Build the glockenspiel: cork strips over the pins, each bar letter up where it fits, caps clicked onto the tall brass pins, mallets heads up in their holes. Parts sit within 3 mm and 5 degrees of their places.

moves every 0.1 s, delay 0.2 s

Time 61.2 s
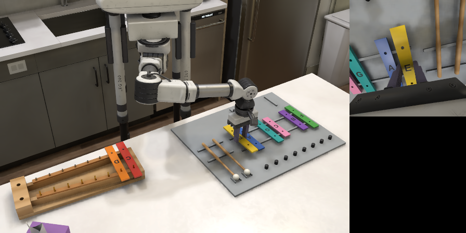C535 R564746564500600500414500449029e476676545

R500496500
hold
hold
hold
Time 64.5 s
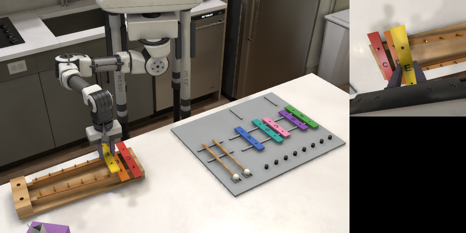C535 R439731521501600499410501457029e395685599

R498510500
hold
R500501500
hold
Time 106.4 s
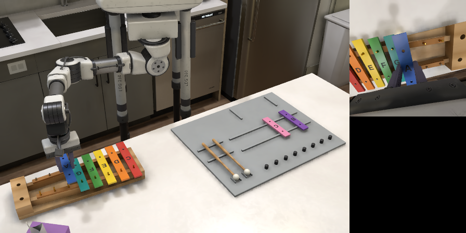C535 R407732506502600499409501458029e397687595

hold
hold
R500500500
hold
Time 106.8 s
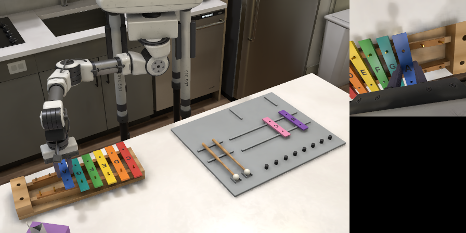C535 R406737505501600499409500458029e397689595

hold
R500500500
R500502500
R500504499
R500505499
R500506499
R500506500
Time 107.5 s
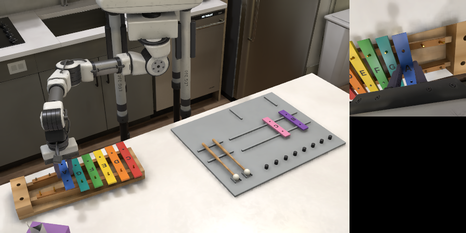C535 R406738505501600499409500458029e396689595

R500506500
R501507500
R501506500
R501506500
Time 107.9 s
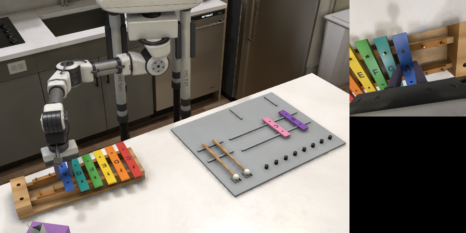C535 R406740505501600498409500458029e396690595

R500506500
R500505500
hold
hold
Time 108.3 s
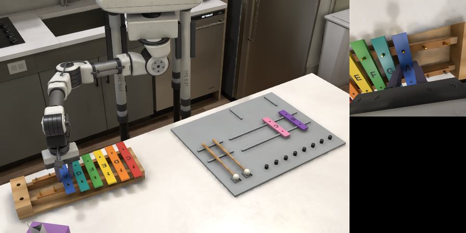C535 R406742505501600499409500458029e396692595

hold
R500500500500500500510
R500500500500500500507
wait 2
R500495500
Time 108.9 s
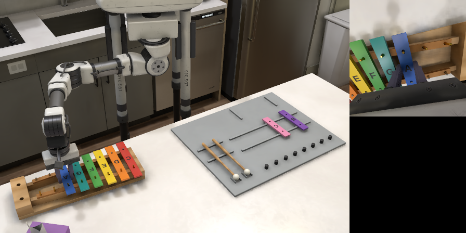C535 R406743505501600499409500458034e396692595

R501487500
R507477503
R515469507
R527471512e499489504
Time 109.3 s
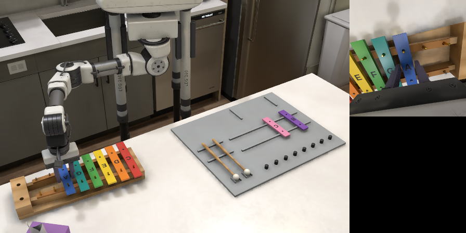C535 R406741505501600498409500458036e396691595

R540480517500499499503
R550491521
R553497523501499500500
R554499523
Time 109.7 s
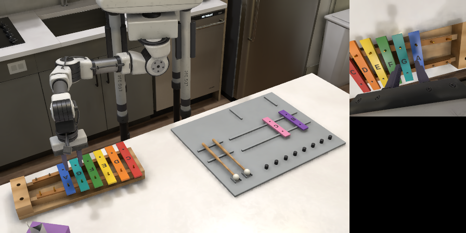C535 R416730509501600498409500458036e396687597

R554500523
R554501523500500499503
R554501523
R554500523501499500500
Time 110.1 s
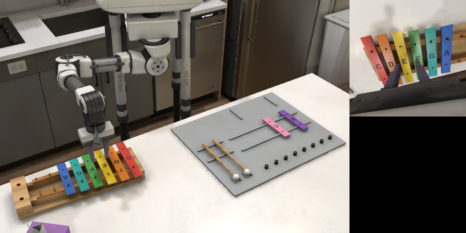C535 R437729518501600499410500457039e396685598

R554500523
R553500522e510500480
R553500523500499499500e512498479
R553500523e514496477
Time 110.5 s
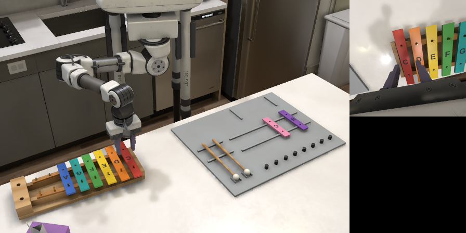C535 R459729528500600499410500456042e398683594

R553500523
R554500523
R554500522500499500500
R554500523
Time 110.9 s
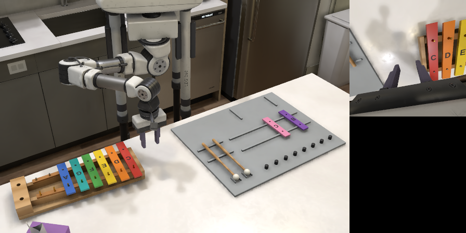C535 R480729537501600499411501455042e403682584

R554500523
R553500523
R553500522500499499500
R553500523
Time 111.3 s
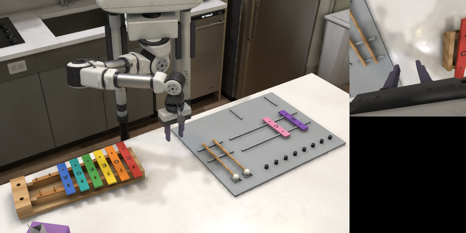C535 R502729547501600499411500454042e415677571

R554500523
R554500523e552493472
R554500522500499500500
R553500522
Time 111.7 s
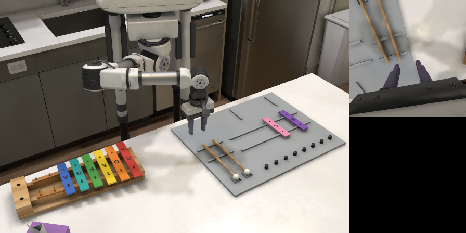C535 R523729556501600500411501454042e433672558

R553500523500499499500
R553500523
R554500523
R554499523
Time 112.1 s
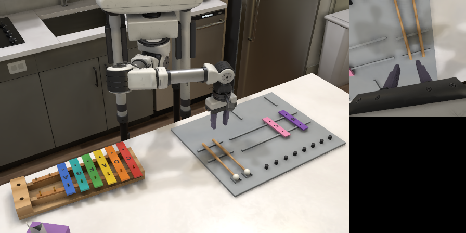C535 R545729565501600500412501453042e456669550

R554500523500499500500
R553500523
R553500523500499499500
R553499523e555505508
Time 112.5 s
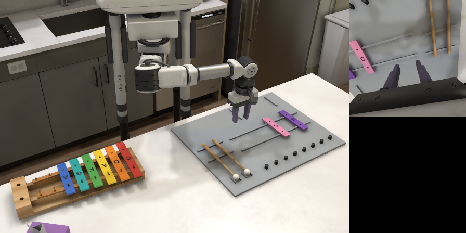C535 R566729574501600501412501452042e480667547

R553499523500499499500
R553500523
R554500523
R554500523500499499500
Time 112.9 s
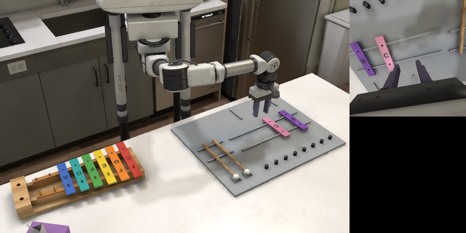C535 R588729584501600501413501451042e503668551

R553500523
R549502521
R545505519
R536512515
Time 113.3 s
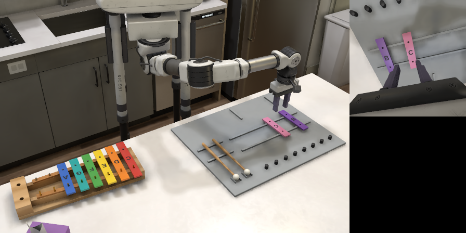C535 R609729593500600501413501450042e525670560

R525520510500499499500
R513525504
R505524501
R502519500
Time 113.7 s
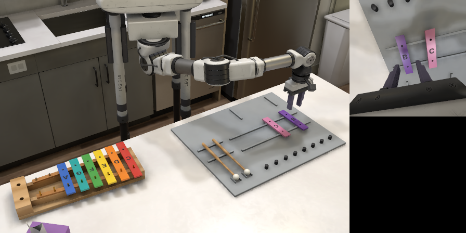C535 R624734600500600501414501450042e539674569

R501512500
R500507500
hold
hold
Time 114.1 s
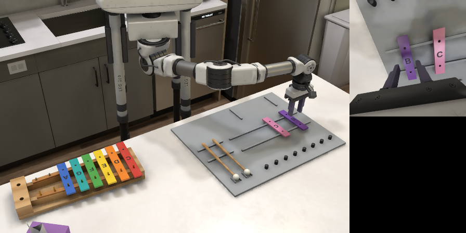C535 R626742600501600501414502449042e540678569

hold
R500506500499500501500
R500513500
R500517500
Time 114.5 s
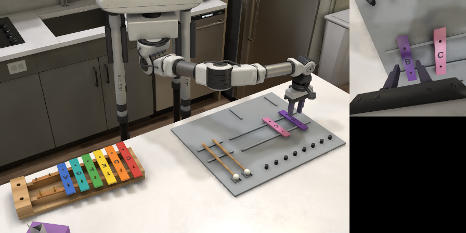C535 R626743600501600501414502450042e540678569

R500516500
R499513500
R499510500
R500507500
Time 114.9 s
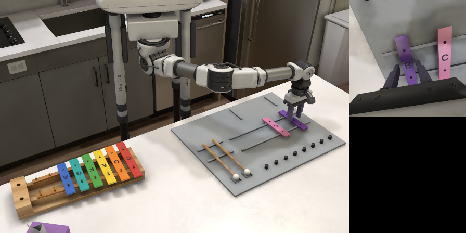C535 R626749600500600501414500450042e541681569

R500504500
R500502500
hold
R500500500500500501477
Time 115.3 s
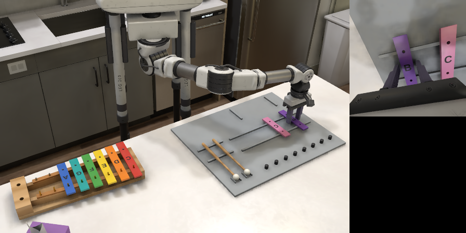C535 R626752600500600501414501450042e541683569

hold
R500500500500500500500
hold
hold
hold
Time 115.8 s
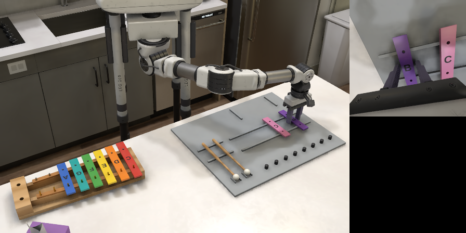C535 R626752600500600501414500450034e541683569

R500496500
R500489500
R500483500
R500481500
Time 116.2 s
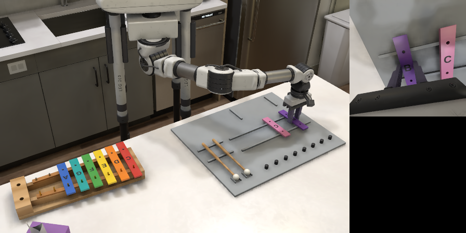C535 R625751600500600501414500450029e541683569

R500484500
R500488500
R500493501
hold
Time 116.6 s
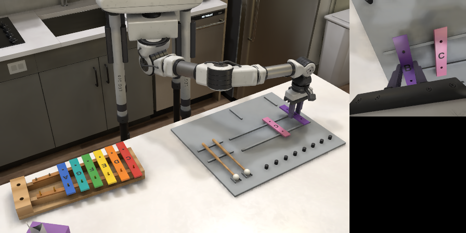C535 R625744600500600500414500450029e541679570

R500499500
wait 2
R500491500
R497481499
R489471495
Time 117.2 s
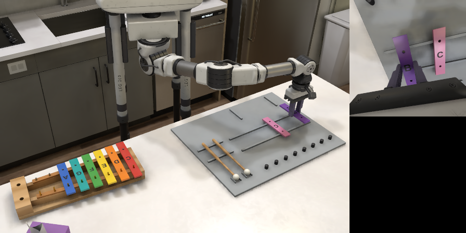C535 R625743600500600500414500449029e541678570

R477468490
R464475484500501500500
R452486479
R446496477
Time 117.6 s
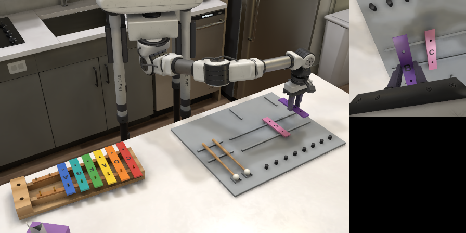C535 R621733598500600500414500449029e536673567

R445499476
R445501476501501501500
R445501476e447499479
R445500476e445500482
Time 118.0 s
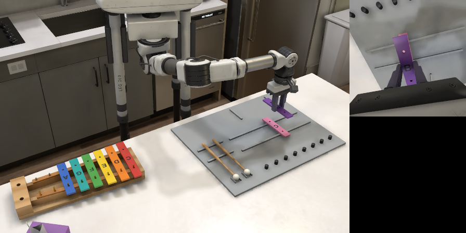C535 R601729590501600500413501450029e517668556

R445500476e443500486
R445500476500501501500e442499490
R445501477
R445500477
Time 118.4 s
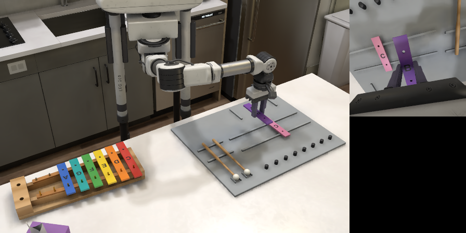C535 R579729580501600500413501451029e494667549

R445500476
R445500476
R445500476500501500500
R445500477e440510513
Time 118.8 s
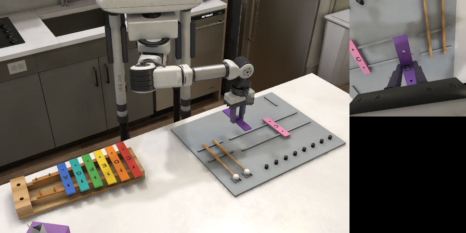C535 R557729571501600500412500452029e470667548

R446500477
R446500477
R446500476500501501500
R445500476
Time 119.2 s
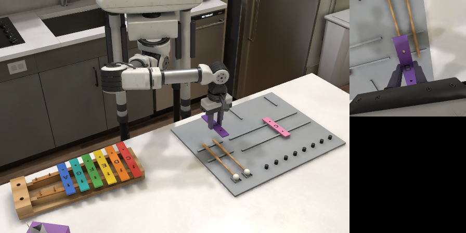C535 R535729561501600500412501453029e445671553

R445500476
R445500477
R446500477500501500500e460514533
R446500477
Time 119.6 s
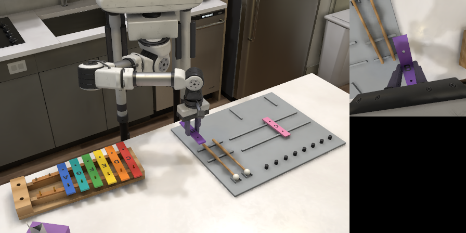C535 R513729551501600499411500453029e424674564

R446500476
R445499476
R445500477
R446500477500501500500
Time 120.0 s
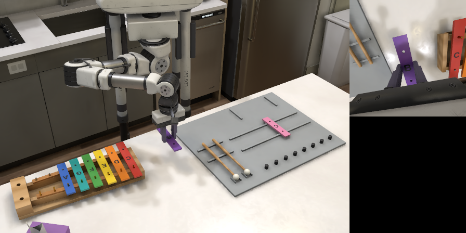C535 R491729542501600499411501454029e408679578

R446500477
R446500476
R446500476
R446500476500501500500
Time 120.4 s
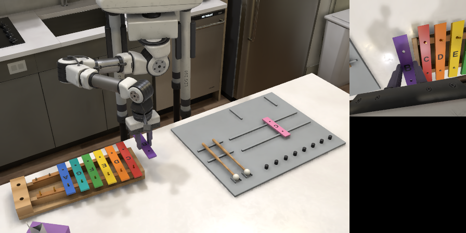C535 R469729532501600499411501455029e400682590

R445499477e494507511
R445499477
R446499477
R446500477
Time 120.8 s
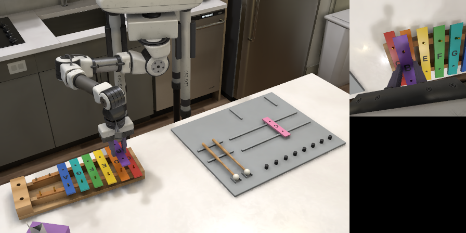C535 R447729523502600499410501456029e396685597

R446500476499501501500
R446500476
R448499477
R451499478500501500500
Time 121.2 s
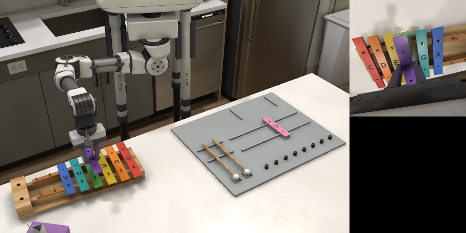C535 R425730513502600499410501456029e396686598

R456499480
R462502483
R469505485
R479510489
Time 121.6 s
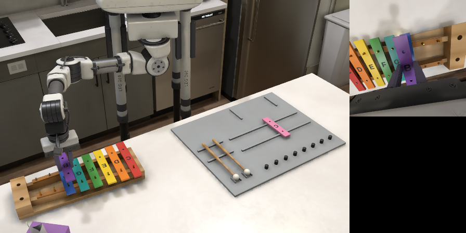C535 R405730505502600499410502457029e397686594

R489514494
R495514497
R498510499
hold
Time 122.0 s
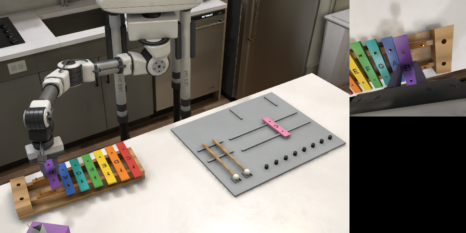C535 R396734500502600499410501457029e399687590

hold
hold
R500500500
R500502500
R500504499
